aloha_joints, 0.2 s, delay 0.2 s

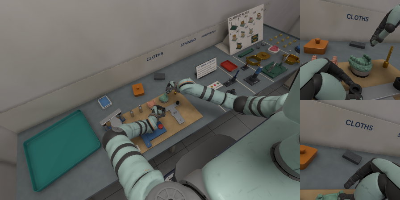R joints 29 20 -33 90 25 -78 106, 550 -115 105, 25 40 -88, 86 -52 0, 5, tips 13 27 104, 13 52 105, 6 37 62. L joints 65 24 -112 72 -38 -30 -149, 481 -41 36, -1 -80 -60, -100 1 1, 7, tips 13 -26 104, 13 -54 105, 5 -38 53. Torso joints 395. Base. Camera 63 234 827, 54 -24 -80, -50 -86 -8
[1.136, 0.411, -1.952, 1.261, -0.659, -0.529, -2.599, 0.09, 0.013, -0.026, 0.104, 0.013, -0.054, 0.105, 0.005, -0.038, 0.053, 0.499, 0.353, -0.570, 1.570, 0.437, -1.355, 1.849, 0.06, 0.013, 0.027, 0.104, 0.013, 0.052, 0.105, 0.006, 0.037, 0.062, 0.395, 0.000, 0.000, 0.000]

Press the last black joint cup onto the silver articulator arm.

[1.109, 0.392, -1.942, 1.212, -0.711, -0.509, -2.572, 0.00, 0.020, -0.072, 0.072, 0.023, -0.010, 0.072, 0.005, -0.038, 0.053, 0.503, 0.352, -0.570, 1.561, 0.438, -1.351, 1.847, 0.06, 0.012, 0.027, 0.104, 0.013, 0.052, 0.106, 0.006, 0.037, 0.062, 0.395, 0.000, 0.000, 0.000]
